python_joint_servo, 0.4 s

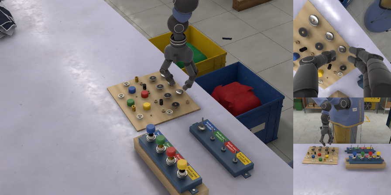R joints 16 126 -37 127 -56 19 23, 390 -675 968, 0 2 -100, -4 100 2, 36, tips 0 -30 176, 15 29 178, -15 28 178. Torso joints 625. Base. Camera 1848 -162 2124, -71 -32 -62, -38 92 -4
arm.servo_j([0.283, 2.203, -0.641, 2.216, -0.969, 0.324, 0.406])
arm.gripper.move(0.036)
arm.move_thumb(0.000, -0.030, 0.176)
arm.move_index(0.015, 0.029, 0.178)
arm.move_middle(-0.015, 0.028, 0.178)
torso.move(0.625)
base.move(0.000, 0.000, 0.000)

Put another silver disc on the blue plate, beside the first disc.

arm.servo_j([0.267, 2.170, -0.659, 2.210, -0.958, 0.283, 0.403])
